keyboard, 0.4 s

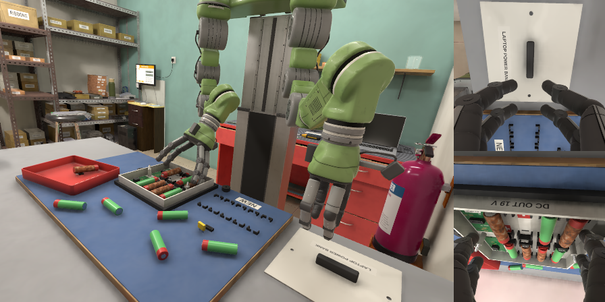R -115 253 626, -45 80 -40, 79 14 -60, 126, tips 18 -74 147, 18 73 147, -18 74 146, -18 -74 146. L 191 225 365, 0 100 0, -61 0 -79, 31, tips 19 24 147, 18 -24 147, -18 -24 146, -18 24 146. Base. Camera 314, 2 28 96, 100 -9 0

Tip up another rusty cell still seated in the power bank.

R> a11 f8 w9
